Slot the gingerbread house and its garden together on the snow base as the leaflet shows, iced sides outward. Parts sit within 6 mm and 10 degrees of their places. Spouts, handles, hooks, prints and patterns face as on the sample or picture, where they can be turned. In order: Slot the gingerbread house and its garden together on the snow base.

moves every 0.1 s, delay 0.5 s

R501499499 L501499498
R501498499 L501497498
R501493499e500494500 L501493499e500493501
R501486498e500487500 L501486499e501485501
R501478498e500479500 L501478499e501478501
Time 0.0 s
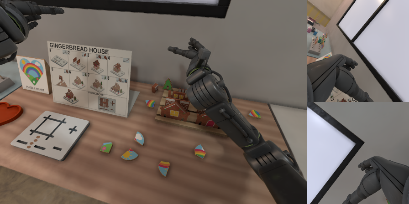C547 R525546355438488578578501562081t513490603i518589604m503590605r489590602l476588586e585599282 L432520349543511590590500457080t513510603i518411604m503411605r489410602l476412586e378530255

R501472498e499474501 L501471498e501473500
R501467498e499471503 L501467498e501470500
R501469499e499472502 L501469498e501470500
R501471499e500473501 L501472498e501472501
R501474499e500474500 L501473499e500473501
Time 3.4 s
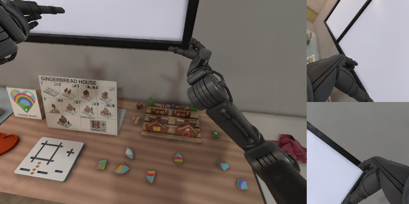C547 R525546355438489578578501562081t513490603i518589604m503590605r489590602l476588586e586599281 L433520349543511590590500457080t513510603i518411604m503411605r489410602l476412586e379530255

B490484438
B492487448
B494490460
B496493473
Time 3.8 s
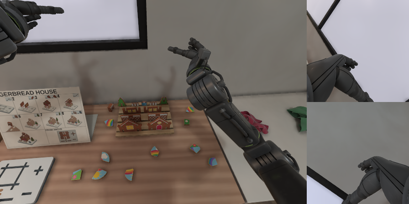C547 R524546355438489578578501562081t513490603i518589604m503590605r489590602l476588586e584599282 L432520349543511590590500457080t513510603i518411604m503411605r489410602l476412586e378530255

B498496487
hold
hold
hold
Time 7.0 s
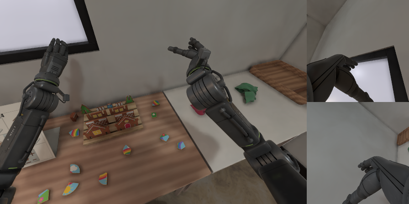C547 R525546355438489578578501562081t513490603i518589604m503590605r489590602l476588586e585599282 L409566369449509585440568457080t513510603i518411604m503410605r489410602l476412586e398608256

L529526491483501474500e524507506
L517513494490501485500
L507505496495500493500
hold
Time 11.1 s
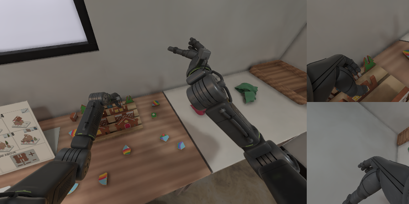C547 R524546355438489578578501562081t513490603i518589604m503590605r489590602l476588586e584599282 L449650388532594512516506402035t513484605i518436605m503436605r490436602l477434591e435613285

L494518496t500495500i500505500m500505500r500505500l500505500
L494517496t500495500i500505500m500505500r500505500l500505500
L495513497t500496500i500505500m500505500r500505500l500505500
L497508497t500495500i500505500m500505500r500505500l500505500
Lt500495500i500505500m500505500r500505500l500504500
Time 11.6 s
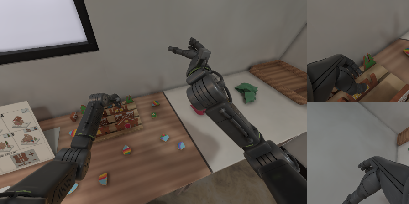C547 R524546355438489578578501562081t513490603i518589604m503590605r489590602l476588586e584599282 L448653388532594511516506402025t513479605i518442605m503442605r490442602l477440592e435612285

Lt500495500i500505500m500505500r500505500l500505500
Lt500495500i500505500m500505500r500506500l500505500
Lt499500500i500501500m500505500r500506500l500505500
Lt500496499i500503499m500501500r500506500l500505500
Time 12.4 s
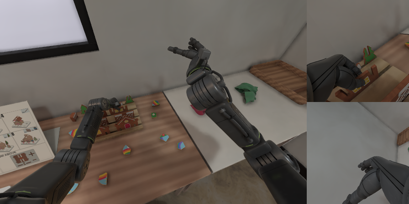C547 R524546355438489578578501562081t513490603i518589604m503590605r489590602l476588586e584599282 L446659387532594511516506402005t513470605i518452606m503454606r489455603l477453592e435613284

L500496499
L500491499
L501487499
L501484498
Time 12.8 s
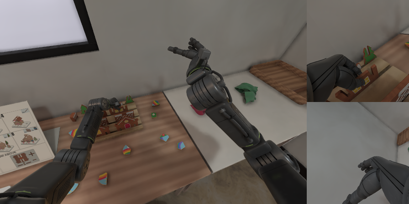C547 R524546355438489578578501562081t513490603i518589604m503590605r489590602l476588586e584599282 L446659387532594511516506402003t513469605i518452606m503454605r489457603l477457592e435613284

L501482498
L500484498
L500487499
L500492499
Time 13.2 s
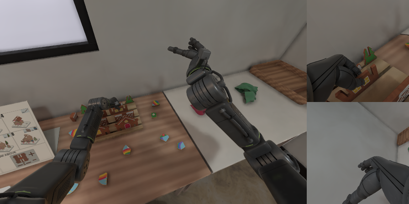C547 R524546355438489578578501562081t513490603i518589604m503590605r489590602l476588586e584599282 L446658387532594511516506402003t513469605i517452606m503454605r490457603l477457592e434613284

hold
Lt499486495r500502499
hold
hold
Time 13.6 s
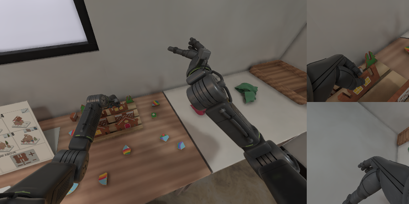C547 R524546355438489578578501562081t513490603i518589604m503590605r489590602l476588586e584599282 L446653386532594511517506402003t514469605i517452606m503454605r490458602l477457592e434613283

L500495499
L500491499
L500480498
L499471497500499499500
L495462493500498499500t498486495i500509497
L490459488500497498500
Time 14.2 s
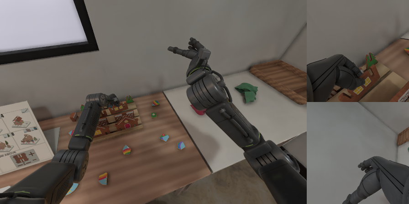C547 R524546355438489578578501562081t513490603i518589604m503590605r489590602l476588586e584599282 L446651387532594511516506402003t514469605i517452606m503454605r489458602l477457592e434613284

L482463479499494498500
L474470472499492497500
L467479465499490497500
L464485462499490496500
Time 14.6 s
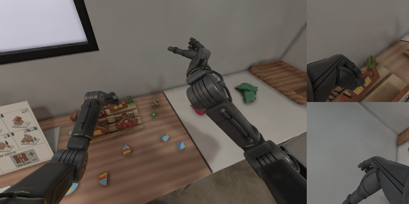C547 R524546355438489578578501562081t513490603i518589604m503590605r489590602l476588586e584599281 L446646386532594511517506402003t514469605i517452606m503454605r489458602l477457592e433613283

L462490460499489496500e476509467
L462493459499489496500e463503464
L460495458499488497500e451495459
L460496457499488497500e444487455
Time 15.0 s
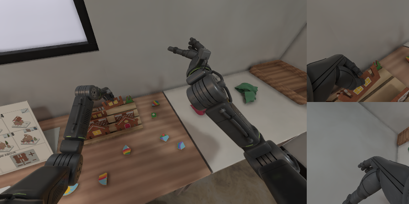C547 R524546355438489578578501562081t513490603i518589604m503590605r489590602l476588586e584599281 L440634381534593512523505403003t514469605i518452606m503454605r489458602l477457592e429614280

L459497456499488497500e450484454
L460498456498488497500t497486494e464488455
L459499455498488497500e471488455
L459499455498487498500e475487454
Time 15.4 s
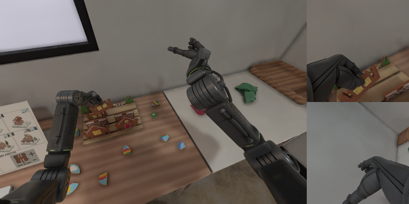C547 R524546355438489578578501562081t513490603i518589604m503590605r489590602l476588586e584599282 L428629368536592516535503407003t514469605i518452606m503454605r489458602l477457592e420618269

L458499455498487498500e481489454
L458499455498486499500e490493456
L458500454498486499500
L457501453498485500500
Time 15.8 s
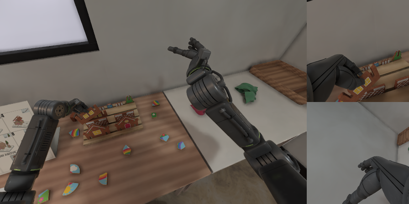C547 R524546355438489578578501562081t513490603i518589604m503590605r489590602l476588586e585599282 L414629354536591521549500413003t514469605i518452606m503454605r489458602l477457592e404614253

L457502453498485500500
L457503453498485500500e498489460
L458503454497485500500e497486462
L458503455497485501500e500488465
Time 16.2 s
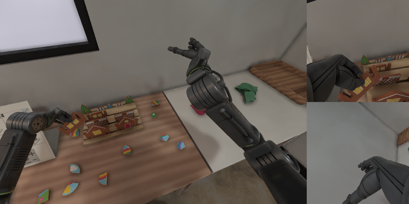C547 R524546355438489578578501562081t513490603i518589604m503590605r489590602l476588586e585599282 L400628339535590525561497421003t513469604i518453606m503454605r489457602l477457592e397610237

L458503455497485501500e506494470
L458504454497485502500e509497473
L458505454497485502500e510498475
L458505454497485502500e510497477
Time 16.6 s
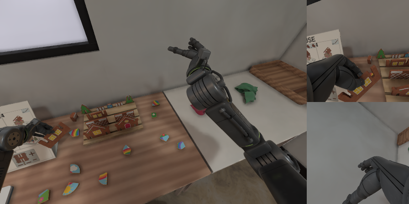C547 R524546356438489578578501562081t513490603i518589604m503590605r489590602l476588586e585599282 L385629324531590529574496433003t513469604i518453606m503454605r489457602l477457592e398609223

L458506454497485503500
L458506454497484503500
L459507455497484503500
L460507455497484503500
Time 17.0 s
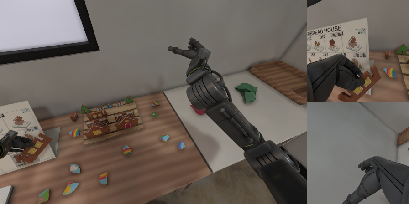C547 R525546356438489578578501562081t513490603i518589604m503590605r489590602l476588586e585599282 L370630310526592531584494447003t513469604i518453606m503454605r489457602l477457592e399606212

L460508456497485504500
L460509456497485504500
L461510457497485505500e504498492
L461512456497485505500
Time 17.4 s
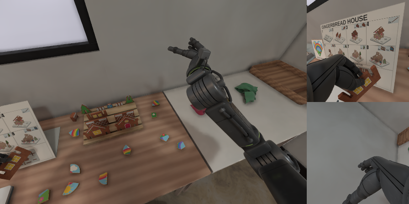C547 R525546356438489578578501562081t513490603i518589604m503590605r489590602l476588586e585599282 L356632295518593532593495462003t513469604i518453606m503454605r489457602l477457592e403605205

L462513457497485505500
L463516458497485504500
L467519463496486504500
L471522468497487504500
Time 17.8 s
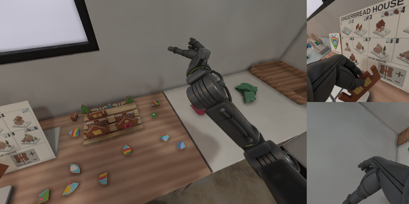C547 R525546356438489578578501562081t513490603i518589604m503590605r489590602l476588586e585599282 L341635280509595531598497480003t513469604i518453606m503454605r489457602l477457592e405605201

L479523476497490504500
L486521483498493503500
L494517490
L498511495
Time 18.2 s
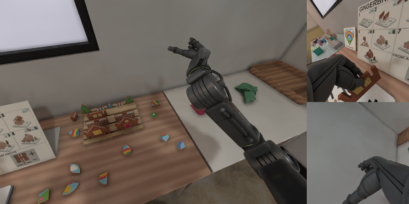C547 R525546356438489578578501562081t513490603i518589604m503590605r489590602l476588586e585599282 L328639266499596529600502497003t513469604i518453606m503454605r489457602l477457592e406605200

hold
hold
hold
hold
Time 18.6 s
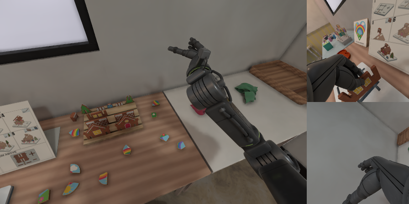C547 R525546356438489578578501562081t513490603i518589604m503590605r489590602l476588586e585599282 L319647257492596525599506509003t513469604i518453606m503454605r489457602l477457592e406607202

Lt497486495i499510496m500502499r501504498
hold
L502499498
hold
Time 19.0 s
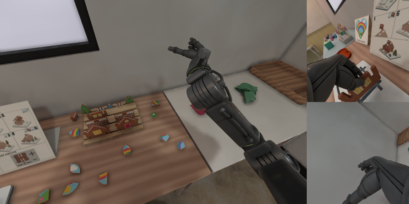C547 R525546356438489578578501562081t513490603i518589604m503590605r489590602l476588586e585599282 L318650256491597524599506510003t513469604i518453606m503454605r489457602l477457592e407607203

hold
L501499499
hold
hold
L501499499500498500500
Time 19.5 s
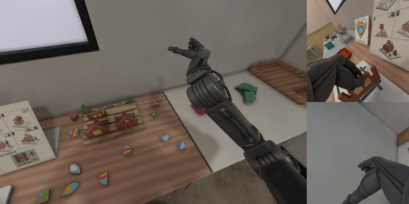C547 R525546356438489578578501562081t513490603i518589604m503590605r489590602l476588586e585599282 L318650256491597524599506510003t513469605i517453606m503455605r490458602l477457592e407608203

L501500499500496500500
L501501499500495500500
L501503499500496500500
L501504498500497500500
L501505498r500502499
L501505499
L501505499
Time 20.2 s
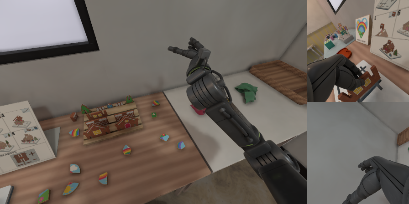C547 R525546356438489578578501562081t513490603i518589604m503590605r489590602l476588586e585599282 L318650256491597524599506512003t513469605i517453606m503455605r490458602l477457592e407608203

L501505499
L501505499
L501505499
L501505499
